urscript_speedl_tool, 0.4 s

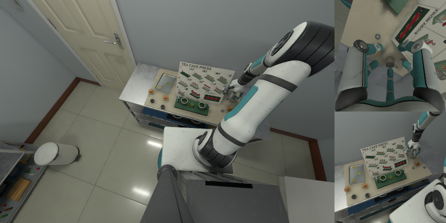R 482 732 466, -1 100 0, 54 0 84, 66, tips 0 -41 147, 39 -12 146, 24 33 147, -24 33 147, -39 -12 147. Base. Camera 920, 0 91 40, 100 0 0

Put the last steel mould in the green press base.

speedl(in_tool([-0.123, 0.165, 0.098, 0.00, 0.00, 0.00]), a=5)
rq_move(149)
set_thumb([0.000, 0.000, 0.000])
set_index([0.000, 0.000, 0.000])
set_middle([0.000, 0.000, 0.000])
set_ring([0.000, 0.000, 0.000])
set_little([0.000, 0.000, 0.000])
set_base([0.000, 0.000, 0.000])
